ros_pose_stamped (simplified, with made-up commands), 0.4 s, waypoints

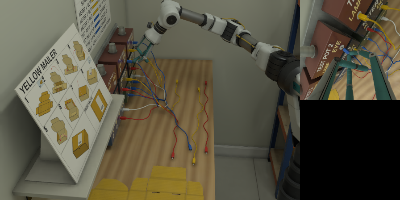R 585 -626 260, 57 -23 -79, -73 30 -61, 30, tips 0 53 154, 5 1 197, -6 1 197. Base. Camera 891 946 1038, -20 -82 -53, -97 25 -3
pose: {position: {x: 0.5854, y: -0.6263, z: 0.2601}, orientation: {x: -0.525, y: 0.787, z: -0.269, w: 0.181}}
gripper: {position: 0.0300}
thumb: {thumb_x: 0.0000, thumb_y: 0.0530, thumb_z: 0.1543}
index: {index_x: 0.0047, index_y: 0.0010, index_z: 0.1967}
middle: {middle_x: -0.0064, middle_y: 0.0006, middle_z: 0.1970}
base: {forward: 0.0000, left: 0.0000, turn_left: 0.000}

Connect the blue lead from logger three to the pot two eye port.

pose: {position: {x: 0.5897, y: -0.6263, z: 0.2625}, orientation: {x: -0.524, y: 0.787, z: -0.271, w: 0.182}}
gripper: {position: 0.0371}
thumb: {thumb_x: 0.0000, thumb_y: 0.0534, thumb_z: 0.1547}
index: {index_x: -0.0114, index_y: -0.0059, index_z: 0.1901}
middle: {middle_x: 0.0090, middle_y: -0.0034, middle_z: 0.1910}
